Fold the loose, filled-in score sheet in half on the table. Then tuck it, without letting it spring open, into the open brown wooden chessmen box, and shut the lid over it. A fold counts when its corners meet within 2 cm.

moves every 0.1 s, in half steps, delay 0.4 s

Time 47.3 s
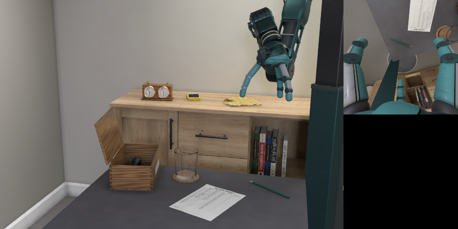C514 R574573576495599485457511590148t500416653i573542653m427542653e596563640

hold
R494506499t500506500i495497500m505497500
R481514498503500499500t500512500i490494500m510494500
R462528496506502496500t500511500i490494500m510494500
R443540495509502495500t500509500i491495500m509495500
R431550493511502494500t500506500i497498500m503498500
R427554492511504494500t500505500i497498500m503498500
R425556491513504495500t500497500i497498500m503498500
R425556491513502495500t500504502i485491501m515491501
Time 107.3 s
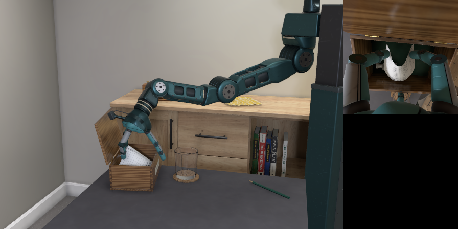C514 R462631604475597502549511587104t500464650i527516650m401557634e545582644

Ri513507500
hold
hold
Rt500502500
Rt500503499
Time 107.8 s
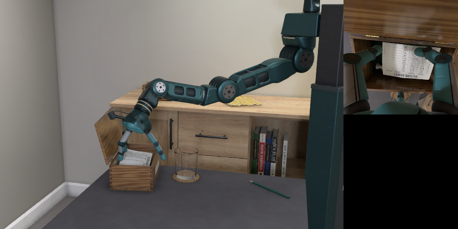C514 R462631604475597502549511587128t500445652i541523653m401557634e545582644

Rt500504499
hold
Rt500502500
Rt500501500
R500496500
R500482500
R502464501
R504448502499500502500
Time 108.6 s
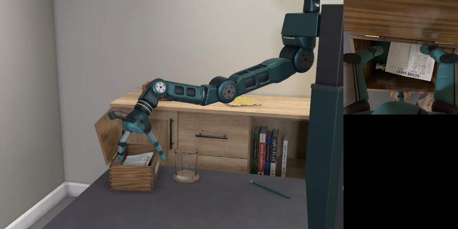C514 R462631604475597502549511587131t500449651i548528652m401557634e545582644

R507438503499500506500
R512430508496502514500
R517428512495502522500
R514442513496502520500
R511458509496502514500
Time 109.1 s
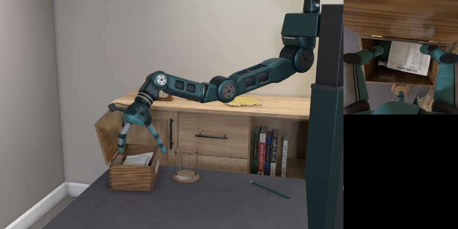C514 R462620604473596502549512587130t500449651i548528652m401557634e545583644

R505478504497502507500
R501492503
hold
hold
R491488509499500506500t500485501i504502500m526485517
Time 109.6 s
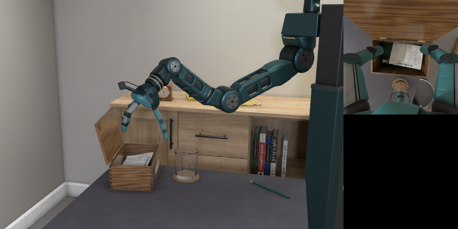C514 R465607607460592498548522585130t500449651i548528652m401557634e548592645

R480474520496502514500t500488501m533481518
R468456534493502521500m532482514
R456446544490504526500t500498500m519489505
R446444548490504526500t500503500m514492501
R437450544493504521500t500503500m512493500
R427468531497504507500t500496501i497498501m503498501
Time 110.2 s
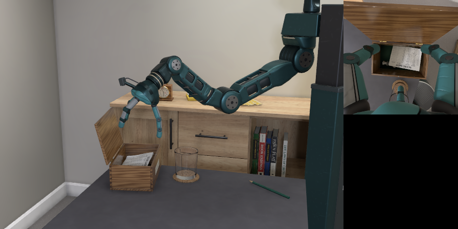C514 R463604609455589497547526584125t500438652i550529652m420546648e548593646

R426490518498502495500t500505500i487493500m511493501
R439514510500500489500t500501500i501501500m503498500
R458530505502500490500t500505500i496498500m508495500
R486542502501500494500t500499500i507504500m498501500
R504546500m498501500
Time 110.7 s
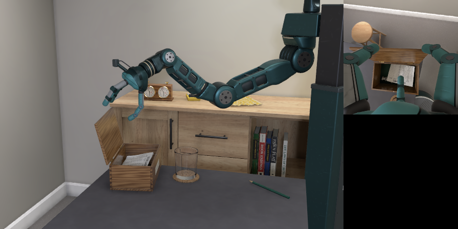C514 R445591620441580494545539580107t500437653i550529652m444532653e541582654

R512546499
R510536498
R507522499
hold
hold
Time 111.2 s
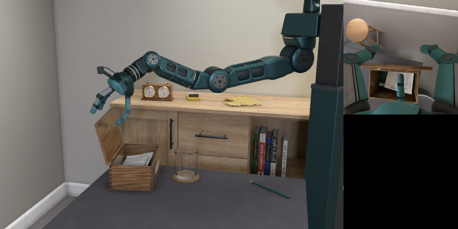C514 R439600621446584494547536581101t500440653i550529653m449530653e540578655

R514496498
R529492498
R539488496501500503500
R543486497
R545490496502498501500
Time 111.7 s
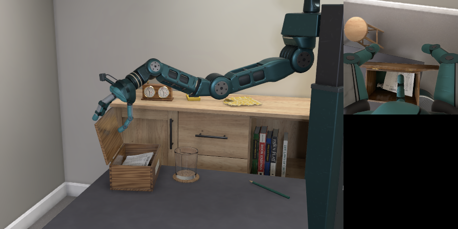C514 R440604621446584494547536581103t500440653i551530652m448530653e541581655

R545492496501498503500
R545496496501498503500
R545498496501498503500
R545502498502498505500
R543506497504496506500
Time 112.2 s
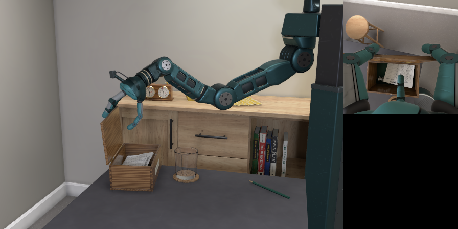C514 R450601620444583494546536581103t500440653i551530652m448530653e545592654

R538510497503494508500
R532514501504492511500
R525518502505490513500
R521516503504490515500
R520516504503492512500
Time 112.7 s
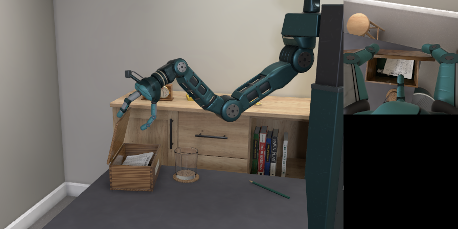C514 R463601619440580494541537583103t500440653i551530652m448530653e553605653

R520518504503492512500
R520518504503492512500
R522520505504492511500
R522522505504492511500m502499499
R519524506502494510500
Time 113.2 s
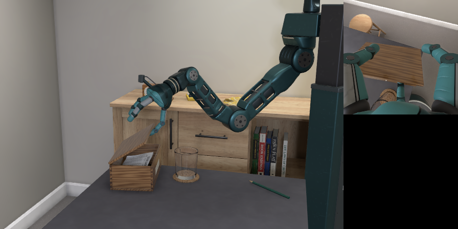C514 R469606619432572491530539587104t500440653i551530652m447530653e561616656

R518522504501494507500
R518520504502496505500
R519516502
R520512500500498500500
R518506499
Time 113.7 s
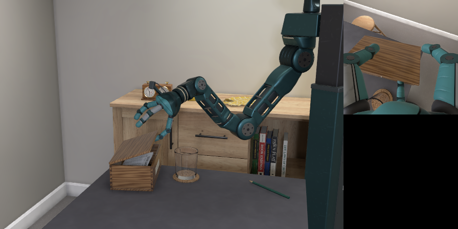C514 R474611620425565489520539590103t500440653i551530652m448530652e569624659

R516506498m500500501
R516506498
R518506499
R519506497
R517504497
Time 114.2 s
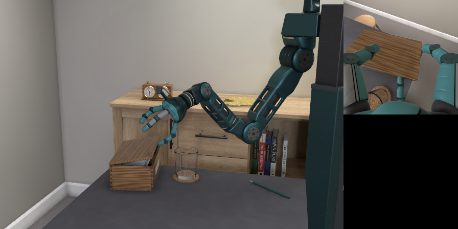C514 R479615620424564487517538591103t500440653i551530652m448530652e574627660

R512502499
hold
hold
hold
R504484502t500495500i505503500m495503500
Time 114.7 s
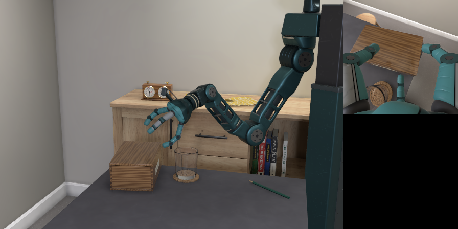C514 R483616620424564487517538591103t500440653i551530652m448530653e577629660

R507464503t500489500i510506500m490506500
R514444504t500484500i514508500m486508500
R517432505t500483500i515509500m485509500
R523428508t500489500i512507499m488507499
R528424510t500494500i507504500
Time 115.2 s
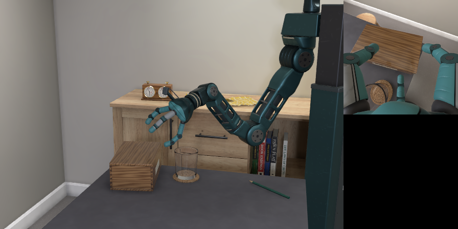C514 R484614620424564487517538591108t500437653i554531653m446531653e577629660

R531422514t500495499
R535422515t500497499
R537424514t500499500
R534428513
R526442510
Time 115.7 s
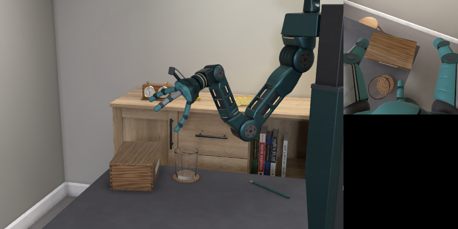C514 R491594622424564487517538591148t500416653i573542652m428542652e567621657

R518460508
R509480504
hold
R500500500
hold
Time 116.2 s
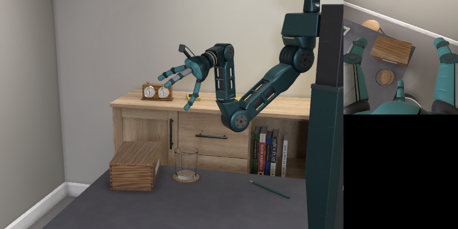C514 R499578625424564487517538591148t500415653i573542653m427542652e559613654

hold
hold
hold
hold
hold
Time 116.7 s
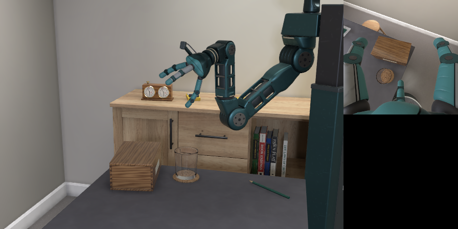C514 R499576626425564487517538591148t500415653i573542653m427542652e558611653

hold
hold
hold
hold
hold
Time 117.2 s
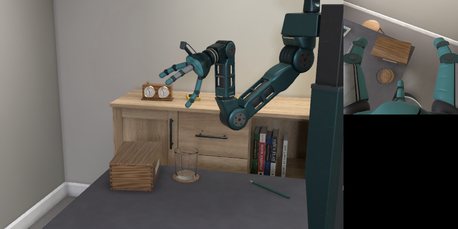C514 R499576626424564487517538591148t500415653i573542653m427542652e558611653

done
